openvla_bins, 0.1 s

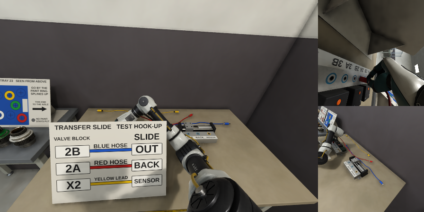R -221 134 666, -64 45 62, -43 45 -78, 0, tips 15 42 123, 19 51 126, 6 44 67, -10 42 59, -21 40 54. Base. Head -50 30. Camera 560, 5 -84 -54

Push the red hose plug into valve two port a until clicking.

128 128 128 128 128 128 0 128 127 128 128 129 129 128 128 128 128 128 128 128 128 128 128 128 128 128 128
